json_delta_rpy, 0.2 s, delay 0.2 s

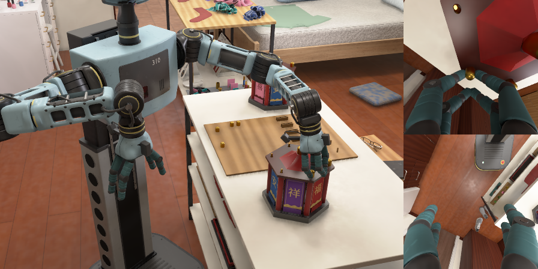R 386 -277 314, 0 0 -100, 0 100 0, 112, tips 19 -66 131, 19 66 131, -19 66 131, -19 -66 131. L 623 200 192, 25 7 -97, -26 97 0, 12, tips 18 13 131, 19 -15 131, -19 -5 130, -19 5 130. Base. Camera 1118 -829 979, -58 63 -51, 74 68 -1

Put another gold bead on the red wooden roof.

{"left": {"position": {"x": 0.3, "y": 0.0, "z": 2.4}, "grip": 0.15, "thumb": {"thumb_x": 0.0, "thumb_y": 7.5, "thumb_z": 1.7}, "index": {"index_x": 0.0, "index_y": -10.3, "index_z": 3.0}, "middle": {"middle_x": 0.0, "middle_y": -8.5, "middle_z": 3.1}, "ring": {"ring_x": 0.0, "ring_y": 9.4, "ring_z": 3.1}}}
